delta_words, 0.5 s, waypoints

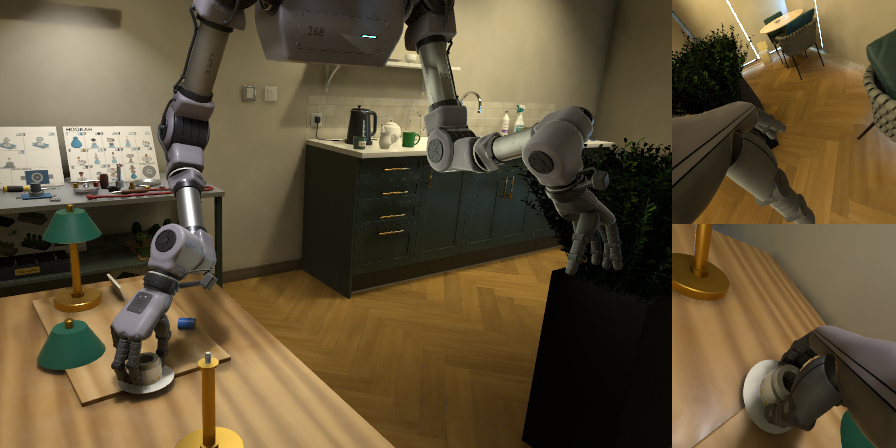R -306 511 805, 0 100 0, -41 0 -91, 45, tips 15 16 124, 23 75 125, 5 77 125, -11 40 65, -27 37 59. L 463 287 843, 5 98 -18, -86 -5 -51, 96, tips 15 12 123, 26 -105 124, 5 -106 125, -16 -106 122, -40 -102 103. Base. Camera 1303, 1 27 96, 100 -5 0

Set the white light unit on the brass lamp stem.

R up 23 close 16t501523496i499489499m500488497r500500494l500500496 L right 0 B500500500
